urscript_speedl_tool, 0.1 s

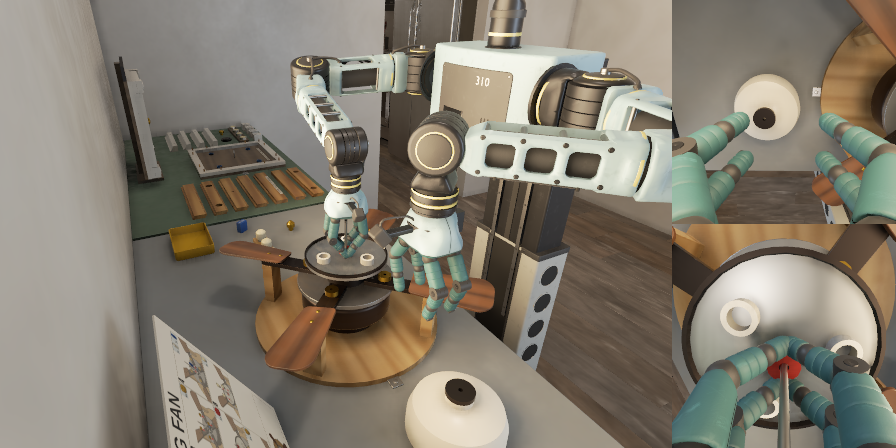R 16 458 787, 0 100 0, -96 0 -28, 0, tips 20 0 129, 19 5 131, -19 3 130, -19 -5 131. L 123 371 507, 0 100 0, -42 0 91, 55, tips 19 36 131, 19 -35 131, -19 -35 131, -19 36 130. Base. Camera 631, 0 46 89, 100 1 0

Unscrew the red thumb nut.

speedl(in_tool([0.000, 0.000, 0.000, 0.02, -0.01, -2.04]), a=5) # right
rq_move(255) # right
set_thumb([0.000, 0.000, 0.000]) # right
set_index([0.000, 0.000, 0.000]) # right
set_middle([0.000, 0.000, 0.000]) # right
set_ring([0.000, 0.000, 0.000]) # right
speedl(in_tool([0.000, 0.000, 0.000, 0.00, 0.00, 0.00]), a=5) # left
rq_move(130) # left
set_thumb([0.000, 0.000, 0.000]) # left
set_index([0.000, 0.000, 0.000]) # left
set_middle([0.000, 0.000, 0.000]) # left
set_ring([0.000, 0.000, 0.000]) # left
set_base([0.000, 0.000, 0.00])
